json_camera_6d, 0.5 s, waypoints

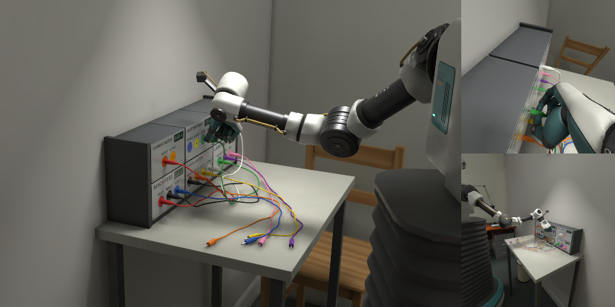R -60 -30 1675, -50 80 34, 43 -11 90, 0, tips 17 35 106, 18 56 108, 6 45 63, -10 43 56, -22 42 51. Base. Camera 621, 2 -95 -30
{"arm": {"position": [-0.060, -0.030, 1.675], "rotation": [-0.755, -0.588, 0.291, 0.431, -0.109, 0.896], "gripper": 0.000, "thumb": [0.017, 0.035, 0.106], "index": [0.018, 0.056, 0.108], "middle": [0.006, 0.045, 0.063], "ring": [-0.010, 0.043, 0.056], "little": [-0.022, 0.042, 0.051]}, "base": [0.000, 0.000, 0.000]}

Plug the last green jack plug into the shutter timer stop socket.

{"arm": {"position": [-0.059, -0.030, 1.674], "rotation": [-0.755, -0.588, 0.290, 0.429, -0.108, 0.897], "gripper": 0.000, "thumb": [0.017, 0.034, 0.106], "index": [0.019, 0.056, 0.108], "middle": [0.006, 0.045, 0.063], "ring": [-0.010, 0.043, 0.055], "little": [-0.022, 0.042, 0.051]}, "base": [0.000, 0.000, 0.000]}
